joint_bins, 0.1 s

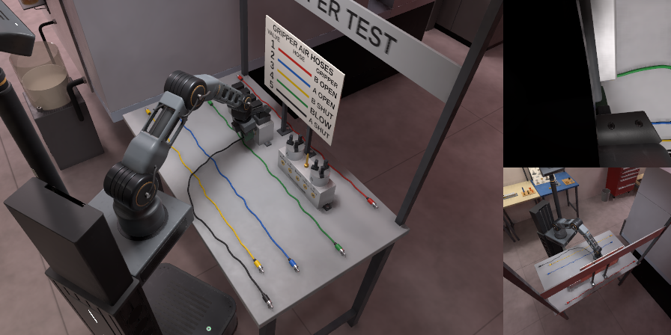R joints 5 53 83 -7 35 29, 617 -59 56, 15 -8 -99, -48 -88 0, 19. Torso joints 583. Base. Camera -435 -672 1227, 58 33 -75, 49 -87 0

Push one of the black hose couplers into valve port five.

128 129 127 128 128 128 88 128 128 128 128
